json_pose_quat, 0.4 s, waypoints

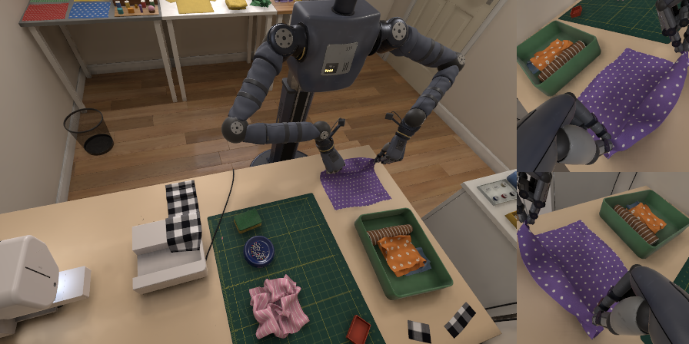R 358 -26 835, -25 19 -95, 90 41 -15, 0, tips 13 40 126, 17 51 125, 6 45 63, -10 43 56, -22 42 51. L 367 195 835, -25 -18 -95, -87 47 14, 0, tips 13 -42 125, 16 -53 126, 6 -45 62, -10 -43 56, -22 -42 51. Base. Camera 874 -573 1677, -54 23 -81, 28 96 8
{"right": {"position": [0.358, -0.026, 0.835], "rotation": [0.157, -0.541, -0.826, -0.012], "gripper": 0.000, "thumb": [0.013, 0.040, 0.126], "index": [0.017, 0.051, 0.125], "middle": [0.006, 0.045, 0.063], "ring": [-0.010, 0.043, 0.056], "little": [-0.022, 0.042, 0.051]}, "left": {"position": [0.367, 0.195, 0.835], "rotation": [0.155, 0.517, -0.842, 0.010], "gripper": 0.000, "thumb": [0.013, -0.042, 0.125], "index": [0.016, -0.053, 0.126], "middle": [0.006, -0.045, 0.062], "ring": [-0.010, -0.043, 0.056], "little": [-0.022, -0.042, 0.051]}, "base": [0.000, 0.000, 0.000]}

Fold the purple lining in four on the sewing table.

{"right": {"position": [0.337, -0.026, 0.823], "rotation": [0.170, -0.542, -0.823, -0.004], "thumb": [0.018, 0.069, 0.114], "index": [0.022, 0.026, 0.114], "little": [-0.021, 0.042, 0.051]}, "left": {"position": [0.346, 0.195, 0.823], "rotation": [0.167, 0.517, -0.840, 0.002], "thumb": [0.018, -0.067, 0.114], "index": [0.021, -0.028, 0.114], "middle": [0.006, -0.044, 0.063], "ring": [-0.010, -0.044, 0.056], "little": [-0.021, -0.041, 0.051]}}
